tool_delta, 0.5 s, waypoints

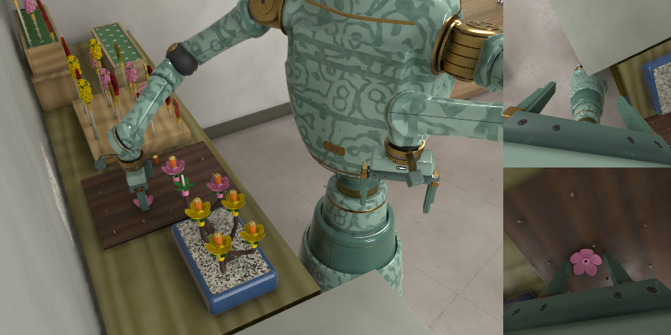R -354 917 1015, 1 100 0, -28 1 96, 60. L 245 687 719, 0 100 0, -97 0 24, 110. Base. Camera 949, -4 63 78, 100 6 0

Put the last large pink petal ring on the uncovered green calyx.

R500500500500500500494 L500500500 B500500500
